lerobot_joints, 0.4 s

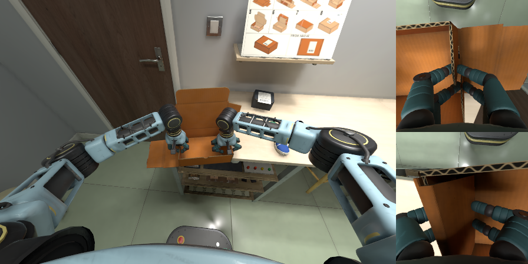R joints 77 22 -97 81 75 -83 -35, 501 -99 7, 2 -14 -99, -11 98 -14, 26, tips 18 -22 109, 19 21 108, -19 24 111, -19 -22 109. L joints 53 35 -64 101 58 -95 -28, 472 132 39, 8 -1 -100, -9 100 -1, 0, tips 18 -3 125, 19 -16 129, -19 -7 126, -19 7 126. Torso joints 678. Base. Camera 130 8 574, 64 6 -76, 9 -100 0
{"right_j1.pos": 77.0, "right_j2.pos": 22.0, "right_j3.pos": -97.2, "right_j4.pos": 80.6, "right_j5.pos": 74.9, "right_j6.pos": -82.6, "right_j7.pos": -34.7, "right_grip.pos": 23, "right_thumb_x.pos": 18.4, "right_thumb_y.pos": -21.8, "right_thumb_z.pos": 109.0, "right_index_x.pos": 18.6, "right_index_y.pos": 20.5, "right_index_z.pos": 108.0, "right_middle_x.pos": -18.6, "right_middle_y.pos": 24.4, "right_middle_z.pos": 110.6, "right_ring_x.pos": -18.6, "right_ring_y.pos": -21.9, "right_ring_z.pos": 109.0, "left_j1.pos": 53.4, "left_j2.pos": 35.2, "left_j3.pos": -64.3, "left_j4.pos": 101.1, "left_j5.pos": 58.1, "left_j6.pos": -94.8, "left_j7.pos": -27.8, "left_grip.pos": 0, "left_thumb_x.pos": 18.5, "left_thumb_y.pos": -3.2, "left_thumb_z.pos": 124.6, "left_index_x.pos": 18.6, "left_index_y.pos": -16.4, "left_index_z.pos": 129.1, "left_middle_x.pos": -18.6, "left_middle_y.pos": -7.0, "left_middle_z.pos": 125.7, "left_ring_x.pos": -18.6, "left_ring_y.pos": 6.9, "left_ring_z.pos": 125.6, "t1.pos": 678.2, "forward.pos": 0.0, "left.pos": 0.0, "turn_left.pos": 0.0}

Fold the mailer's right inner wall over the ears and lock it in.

{"right_j1.pos": 77.0, "right_j2.pos": 21.9, "right_j3.pos": -97.1, "right_j4.pos": 80.6, "right_j5.pos": 75.1, "right_j6.pos": -82.8, "right_j7.pos": -34.7, "right_grip.pos": 26, "right_thumb_x.pos": 18.4, "right_thumb_y.pos": -21.7, "right_thumb_z.pos": 109.0, "right_index_x.pos": 18.6, "right_index_y.pos": 23.5, "right_index_z.pos": 111.0, "right_middle_x.pos": -18.6, "right_middle_y.pos": 20.8, "right_middle_z.pos": 109.0, "right_ring_x.pos": -18.6, "right_ring_y.pos": -21.9, "right_ring_z.pos": 108.9, "left_j1.pos": 53.4, "left_j2.pos": 35.2, "left_j3.pos": -64.3, "left_j4.pos": 101.0, "left_j5.pos": 58.1, "left_j6.pos": -94.8, "left_j7.pos": -27.8, "left_grip.pos": 0, "left_thumb_x.pos": 18.5, "left_thumb_y.pos": -18.0, "left_thumb_z.pos": 113.2, "left_index_x.pos": 18.6, "left_index_y.pos": 0.8, "left_index_z.pos": 122.5, "left_middle_x.pos": -18.6, "left_middle_y.pos": 4.6, "left_middle_z.pos": 119.6, "left_ring_x.pos": -18.6, "left_ring_y.pos": -5.5, "left_ring_z.pos": 119.2, "t1.pos": 677.9, "forward.pos": 0.0, "left.pos": -0.1, "turn_left.pos": 0.0}
